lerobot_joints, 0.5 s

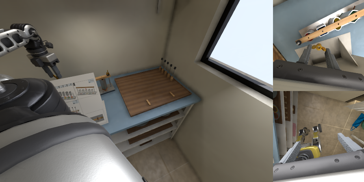R joints -4 131 43 131 -37 85 -124, 249 -205 406, 0 0 -100, 0 -100 0, 110. L joints 88 120 -85 79 -89 93 -8, 123 693 233, 0 -1 -100, 54 -84 1, 41. Torso joints 465. Base. Head 43 44. Camera 100 56 543, 53 49 -69, 68 -73 0
{"right_j1.pos": -4.1, "right_j2.pos": 131.0, "right_j3.pos": 42.6, "right_j4.pos": 130.9, "right_j5.pos": -37.2, "right_j6.pos": 85.3, "right_j7.pos": -123.6, "right_grip.pos": 100, "left_j1.pos": 87.5, "left_j2.pos": 119.9, "left_j3.pos": -85.1, "left_j4.pos": 78.8, "left_j5.pos": -89.0, "left_j6.pos": 93.2, "left_j7.pos": -8.2, "left_grip.pos": 37, "t1.pos": 465.3, "forward.pos": 0.0, "left.pos": 0.0, "turn_left.pos": 0.0, "pan.pos": 43.0, "tilt.pos": 43.5}

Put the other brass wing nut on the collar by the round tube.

{"right_j1.pos": -4.0, "right_j2.pos": 131.1, "right_j3.pos": 42.7, "right_j4.pos": 130.7, "right_j5.pos": -37.0, "right_j6.pos": 85.5, "right_j7.pos": -123.7, "right_grip.pos": 100, "left_j1.pos": 87.3, "left_j2.pos": 121.1, "left_j3.pos": -85.4, "left_j4.pos": 62.7, "left_j5.pos": -89.9, "left_j6.pos": 92.9, "left_j7.pos": -20.3, "left_grip.pos": 27, "t1.pos": 464.1, "forward.pos": 0.0, "left.pos": 0.0, "turn_left.pos": 0.0, "pan.pos": 43.0, "tilt.pos": 43.5}
